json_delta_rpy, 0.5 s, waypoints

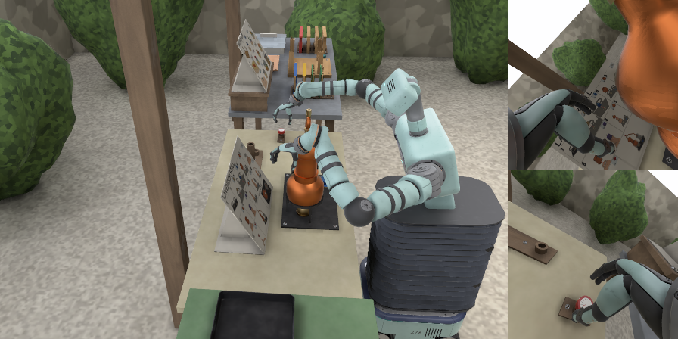R 638 -523 814, 5 21 -98, 97 -25 0, 59, tips 13 4 105, 18 75 105, 4 75 105. L 610 143 1005, 16 -6 -98, -89 42 -17, 61, tips 12 -3 104, 18 -76 105, 3 -76 105. Base. Camera 572 1501 1922, 9 -82 -57, -100 -9 -2

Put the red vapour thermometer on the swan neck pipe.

{"right": {"position": {"x": 7.7, "y": -27.3, "z": -31.7}, "rotation": {"roll": -0.6, "pitch": 0.0, "yaw": -0.5}, "thumb": {"thumb_x": 0.1, "thumb_y": 0.1, "thumb_z": 0.0}, "index": {"index_x": 0.0, "index_y": 0.1, "index_z": 0.0}}, "left": {"position": {"x": 0.0, "y": 0.3, "z": 0.0}, "grip": 0.77, "thumb": {"thumb_x": 0.1, "thumb_y": 1.0, "thumb_z": 0.2}, "index": {"index_x": 0.0, "index_y": -0.7, "index_z": 0.0}, "middle": {"middle_x": 0.1, "middle_y": 0.1, "middle_z": -0.7}}, "base": {"forward": 0.0, "left": 0.1, "turn_left": 0.0}}
